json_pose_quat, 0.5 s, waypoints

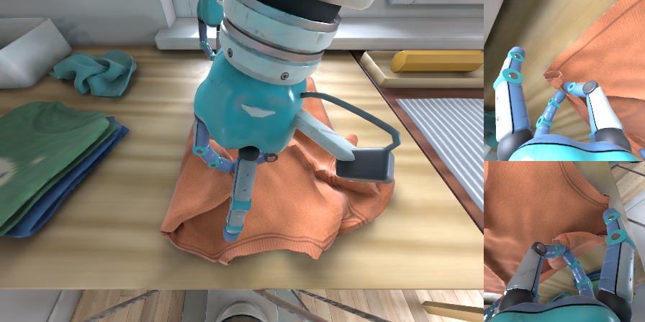R 260 14 62, -2 23 -97, -4 97 23, 0, tips 0 -7 120, 75 0 122, 0 5 118, -75 0 122. L 549 46 44, 4 9 -99, 4 -100 -9, 0, tips 0 8 121, 75 0 122, 0 -5 118, -75 0 122. Base. Head 0 56. Camera 148 0 239, 56 0 -83, 0 -100 0
{"right": {"position": [0.260, 0.014, 0.062], "rotation": [0.006, 0.022, -0.993, -0.113], "gripper": 0.000, "thumb": [0.000, -0.007, 0.120], "index": [0.075, 0.000, 0.122], "middle": [0.000, 0.005, 0.118], "ring": [-0.075, 0.000, 0.122]}, "left": {"position": [0.549, 0.046, 0.044], "rotation": [0.045, -0.999, -0.020, -0.023], "gripper": 0.000, "thumb": [0.000, 0.008, 0.121], "index": [0.075, 0.000, 0.122], "middle": [0.000, -0.005, 0.118], "ring": [-0.075, 0.000, 0.122]}, "base": [0.000, 0.000, 0.000], "head": [0.002, 0.977]}

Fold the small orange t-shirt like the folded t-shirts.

{"right": {"position": [0.260, -0.036, 0.050], "rotation": [0.013, 0.028, -0.990, -0.135], "thumb": [0.000, 0.017, 0.101], "middle": [0.000, -0.026, 0.089], "ring": [-0.076, 0.000, 0.122]}, "left": {"position": [0.549, 0.018, 0.035], "rotation": [0.063, -0.997, -0.025, -0.044], "thumb": [0.000, -0.017, 0.101], "index": [0.076, 0.000, 0.122], "middle": [0.000, 0.026, 0.090], "ring": [-0.076, 0.000, 0.121]}}
